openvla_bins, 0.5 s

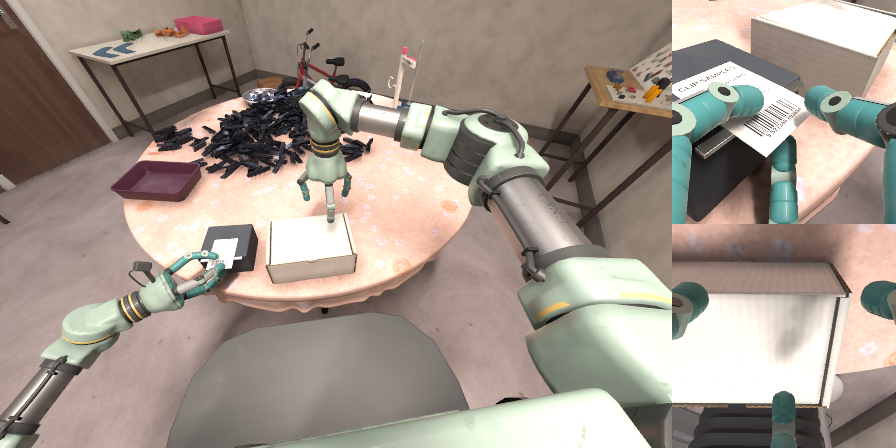R -23 -57 628, 0 67 75, 94 26 -23, 100, tips 0 -58 146, 51 29 147, -50 29 146. L -285 101 580, 76 -42 49, 56 4 -83, 30, tips 0 23 147, 20 -11 146, -20 -12 147. Base. Head -8 48. Camera 578, 0 -67 -75

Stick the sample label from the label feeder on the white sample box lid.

128 128 128 128 128 128 134 128 138 128 119 123 128 138 123 128 128 128 129 128 128 128 35 128 124 128 125 130 128 132 131 127 128 128 128 128 128
